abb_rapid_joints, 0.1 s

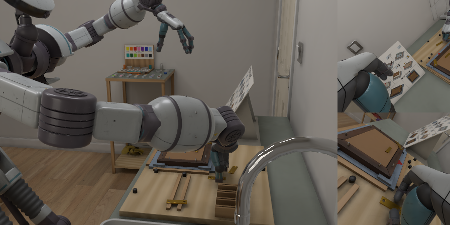R joints 114 34 -99 79 119 -54 -58, 799 -52 21, 1 0 -100, 0 100 0, 8, tips 25 38 133, 26 79 135, 8 54 92. L joints 84 95 -28 119 98 -76 14, 553 475 371, 0 0 -100, -97 25 0, 119, tips 21 14 152, 30 -130 154, 6 -130 154. Torso joints 419. Base. Camera 855 -1153 574, -19 94 -29, 98 19 -2
T_ROB_R: MoveAbsJ [113.9,33.9,-99.2,78.9,119.4,-53.5,-58.3], vmax, fine, tool0;
T_ROB_R: g_MoveTo 8.2;
T_ROB_R: Set_thumb [24.5,38.0,133.1];
T_ROB_R: Set_index [26.0,79.2,135.3];
T_ROB_R: Set_middle [8.5,54.0,92.4];
T_ROB_L: MoveAbsJ [83.8,95.2,-28.3,119.2,97.5,-75.5,13.6], vmax, fine, tool0;
T_ROB_L: g_MoveTo 119.0;
T_ROB_L: Set_thumb [21.4,13.5,151.9];
T_ROB_L: Set_index [29.9,-129.6,153.6];
T_ROB_L: Set_middle [5.8,-130.1,154.5];
Set_torso [419.0];
Set_base [0.0,0.0,0.0];

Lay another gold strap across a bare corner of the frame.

T_ROB_R: MoveAbsJ [113.6,33.9,-99.2,79.0,119.2,-53.3,-58.3], vmax, fine, tool0;
T_ROB_R: g_MoveTo 8.1;
T_ROB_R: Set_thumb [24.7,38.8,133.1];
T_ROB_R: Set_index [26.2,78.7,135.2];
T_ROB_R: Set_middle [8.5,54.1,92.2];
Set_base [-0.1,0.0,0.0];
